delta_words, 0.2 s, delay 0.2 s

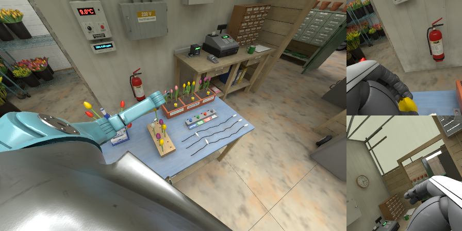R 361 -78 179, -33 22 92, 88 -28 38, 96, tips 15 -12 123, 21 106 124, 4 106 125. L -125 556 565, 19 93 30, 85 0 -53, 20, tips 15 -29 124, 21 -62 125, 4 -65 125. Base. Head 34 49. Camera 776, 0 75 66, 100 0 0

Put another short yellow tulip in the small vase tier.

R right 0 L left 27 up 20 away 3 tipnear 2 ccw 1 tipleft 1 close 15t500497499i500503499m500500500 B500500500
